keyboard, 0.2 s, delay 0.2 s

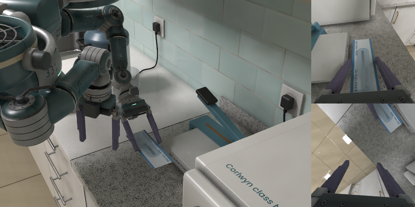R -155 591 810, -6 100 4, 95 7 -32, 80. L -38 731 984, 37 65 -67, -88 0 -48, 69. Camera 813, -1 51 86, 100 2 0

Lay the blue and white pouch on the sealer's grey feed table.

L> d13 s2 q8 x3
